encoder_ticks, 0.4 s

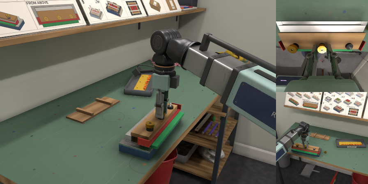R joints 18 104 54 54 0 -104 155, 574 -174 91, 0 0 -100, 12 -99 0, 28. Torso joints 495. Base. Camera 235 565 469, 47 -81 -36, -86 -51 3
2257,3226,54,54,2047,869,3807,28,495,0,0,2048

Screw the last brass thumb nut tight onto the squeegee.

2257,3236,55,55,2048,860,3815,40,496,0,0,2048
